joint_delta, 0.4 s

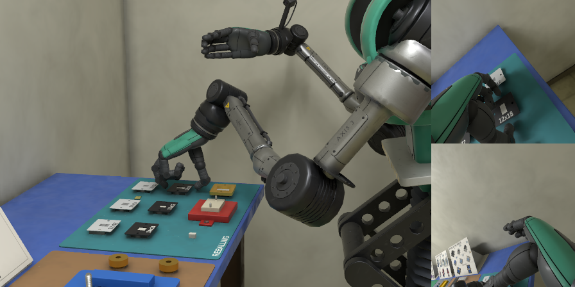R joints -2 21 45 129 -78 72 -147, 399 -293 283, 22 97 -14, 97 -19 17, 96, tips 15 -12 123, 21 106 124, 4 106 125, -13 107 122, -28 104 102. L joints 42 6 -57 100 3 -91 52, 479 -73 8, -1 0 -100, -99 10 1, 36, tips 15 -11 113, 15 -82 114, 6 -44 74, -10 -40 66, -21 -39 60. Torso joints 226. Camera 236 1215 420, 13 -96 -24, -99 -13 -1

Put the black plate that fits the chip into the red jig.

R501501499499499500500500 L498504502491500513498501t500500500i500500500m500500500r500500500l500499500
